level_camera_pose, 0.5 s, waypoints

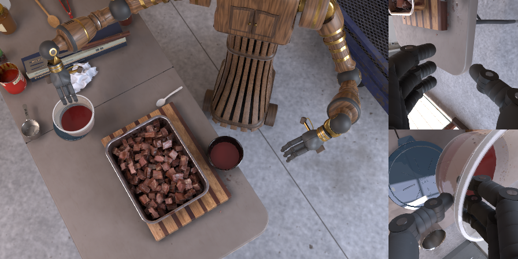R -541 1832 863, 19 84 -51, 33 -55 -77, 0, tips 0 -9 144, 23 13 146, 0 6 146, -23 9 145. L 357 1798 607, -68 68 -27, 62 73 30, 40, tips 0 29 145, 23 -29 146, 0 -28 147, -23 -28 147. Camera 2868, -1 93 37, 100 1 0
R365958466519584449533445423000t500500500i500500500m500500500r500500500 L589949402432568473562573530040t500500500i500500500m500500500r500500500

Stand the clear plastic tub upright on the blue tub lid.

R357971476511583446521445419000t500519490i500484493m500480488r500486493 L589949402432568473562573529040t500501500
